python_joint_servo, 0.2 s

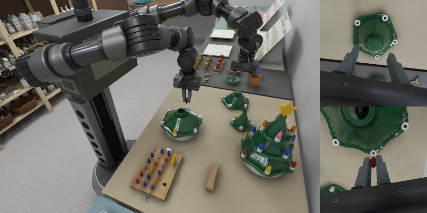R joints 107 -19 -110 82 -67 19 93, 444 117 933, 0 -1 -100, -99 -15 0, 11. L joints 107 27 -126 69 -69 24 -137, 632 340 947, 0 0 -100, -100 -2 0, 56. Torso joints 718. Base. Camera 723 -514 1460, -44 64 -63, 86 51 -8
right.servo_j([1.861, -0.336, -1.924, 1.428, -1.166, 0.337, 1.629])
right.gripper.move(0.011)
left.servo_j([1.874, 0.475, -2.201, 1.207, -1.207, 0.419, -2.398])
left.gripper.move(0.056)
torso.move(0.718)
base.move(0.000, 0.000, 0.000)

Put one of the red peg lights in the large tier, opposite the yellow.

right.servo_j([1.844, -0.341, -1.934, 1.419, -1.158, 0.321, 1.628])
right.gripper.move(0.009)
left.servo_j([1.875, 0.476, -2.200, 1.209, -1.207, 0.419, -2.397])
